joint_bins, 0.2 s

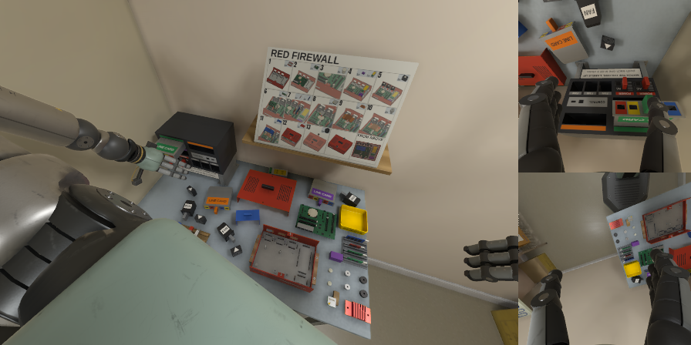R joints 152 53 -126 131 -81 37 70, 383 -271 1329, 0 0 -100, 0 100 0, 126, tips 0 -75 145, 23 74 147, 0 74 147, -23 74 147. L joints 16 125 -74 120 1 -1 16, 333 608 1108, 52 7 -85, -14 99 0, 126, tips 0 76 145, 23 -74 147, 0 -74 147, -23 -74 146. Torso joints 930. Base. Camera 116 44 1653, 54 36 -76, 56 -83 0

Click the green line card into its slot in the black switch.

127 127 128 127 128 128 128 255 128 128 128 128 128 128 128 128 128 128 128 128 125 120 144 118 115 130 132 255 128 128 128 128 128 128 128 128 128 128 128 128 128 128 128 128
